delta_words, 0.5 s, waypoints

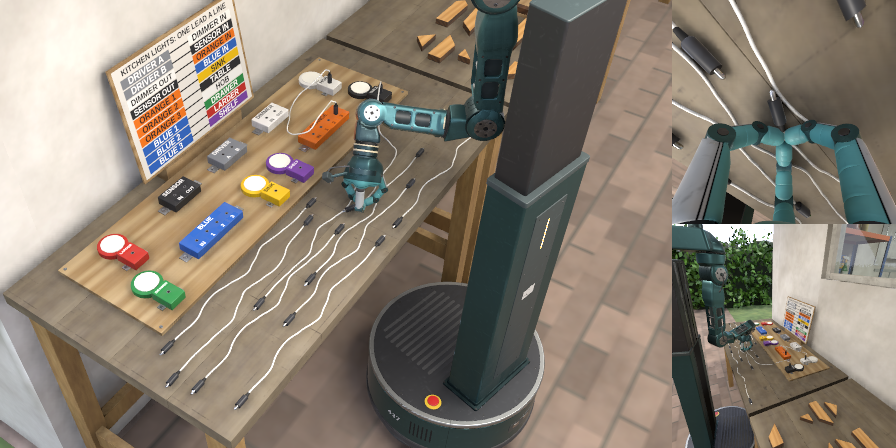R 76 1346 1392, 0 100 -1, 20 1 98, 3, tips 0 -9 137, 8 5 138, -9 5 138. Base. Camera 1346, 1 71 70, 100 -1 0

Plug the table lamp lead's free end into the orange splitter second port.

R left 1 up 27 away 4 tipaway 0 open 14t500518485i476486476m524486476 B500500500
